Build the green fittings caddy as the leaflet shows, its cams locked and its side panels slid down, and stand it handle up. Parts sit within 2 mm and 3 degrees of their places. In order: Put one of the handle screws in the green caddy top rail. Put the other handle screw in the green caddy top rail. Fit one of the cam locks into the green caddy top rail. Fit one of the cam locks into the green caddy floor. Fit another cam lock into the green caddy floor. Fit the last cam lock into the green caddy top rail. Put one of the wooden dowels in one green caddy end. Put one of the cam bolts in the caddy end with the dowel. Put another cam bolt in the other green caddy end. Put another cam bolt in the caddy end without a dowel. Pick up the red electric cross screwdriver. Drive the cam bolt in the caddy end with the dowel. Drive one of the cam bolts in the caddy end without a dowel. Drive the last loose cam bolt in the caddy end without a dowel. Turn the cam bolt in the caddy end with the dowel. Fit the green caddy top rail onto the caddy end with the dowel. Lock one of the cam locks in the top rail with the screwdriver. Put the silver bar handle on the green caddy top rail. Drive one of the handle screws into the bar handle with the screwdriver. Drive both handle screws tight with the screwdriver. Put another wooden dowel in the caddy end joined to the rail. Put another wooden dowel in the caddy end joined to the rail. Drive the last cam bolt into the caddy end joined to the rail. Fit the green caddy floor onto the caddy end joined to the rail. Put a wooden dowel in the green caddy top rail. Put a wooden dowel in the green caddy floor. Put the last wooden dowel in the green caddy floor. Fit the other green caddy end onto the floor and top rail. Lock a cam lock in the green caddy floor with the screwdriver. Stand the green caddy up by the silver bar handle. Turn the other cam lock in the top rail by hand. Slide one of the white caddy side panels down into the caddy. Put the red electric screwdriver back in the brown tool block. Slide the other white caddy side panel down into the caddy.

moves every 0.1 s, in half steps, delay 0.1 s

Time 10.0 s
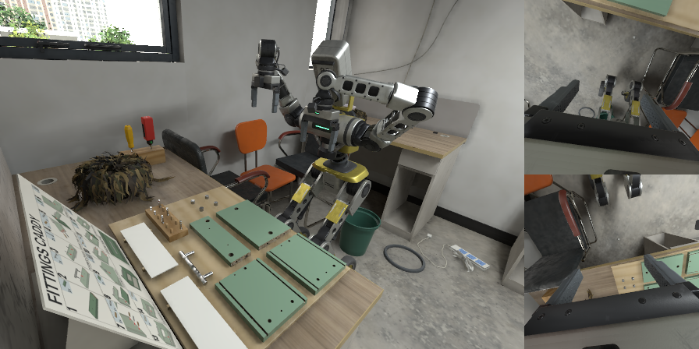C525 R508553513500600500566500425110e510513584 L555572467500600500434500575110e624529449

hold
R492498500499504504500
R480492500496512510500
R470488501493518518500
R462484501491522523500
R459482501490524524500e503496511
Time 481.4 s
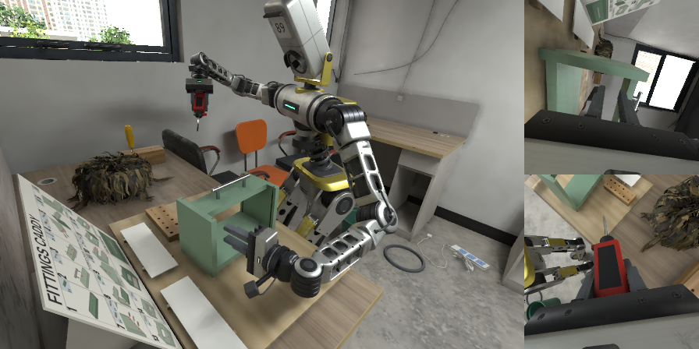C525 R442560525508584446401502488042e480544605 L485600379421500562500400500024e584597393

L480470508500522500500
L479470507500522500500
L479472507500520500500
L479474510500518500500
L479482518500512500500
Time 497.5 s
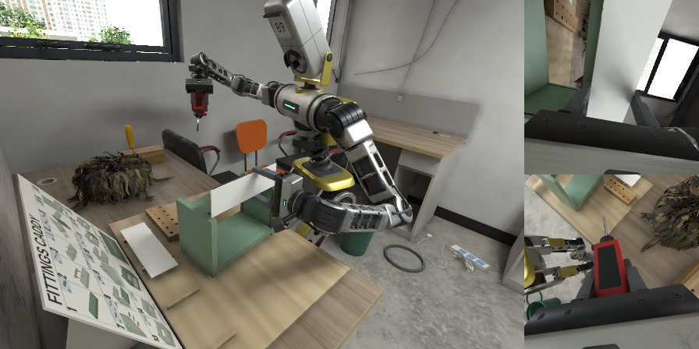C525 R442560525508584446401502488042e480543605 L501578403425500566499400500069e601598404

L500506500
L501506499
L501508499
L501508501
L503506503
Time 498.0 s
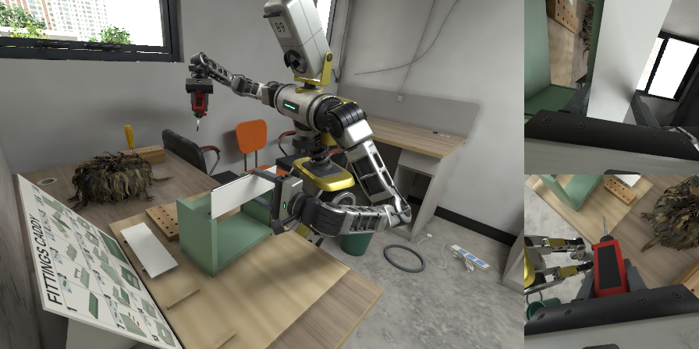C525 R442560525508584446401502488042e480543605 L502580403425500566501400500069e601598405

L504506504
hold
hold
L501504501
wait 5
L501504501503502494500
hold
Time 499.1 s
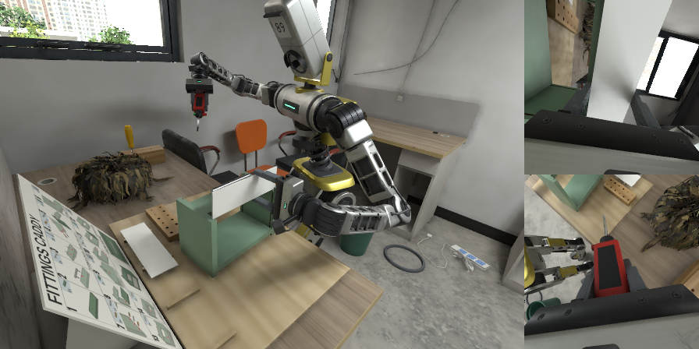C525 R442560525508584446401502488042e480543605 L502580403425500566501400501069e601599406

hold
L504504501506502494500
hold
hold
L503506503504504493500
hold
L503506503506504492500
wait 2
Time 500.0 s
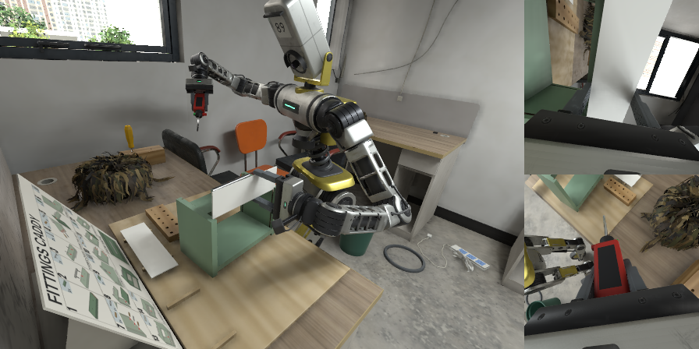C525 R442560525508584446401502488042e480543605 L502580403425500566501400501069e601598406

hold
hold
hold
L504506501507504490500
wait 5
L504506501507502493500
hold
L504506501506500492500
